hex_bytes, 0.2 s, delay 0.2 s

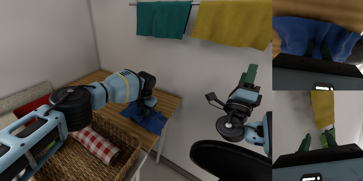R 385 186 375, 45 -61 65, -35 -79 -50, 47. L 42 477 464, 0 100 1, 79 0 -61, 25. Base. Head 10 35. Camera 1391, 0 57 82, 100 0 0

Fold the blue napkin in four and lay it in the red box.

8008008008008008009367FC7FC800800800800CCD800800800800800
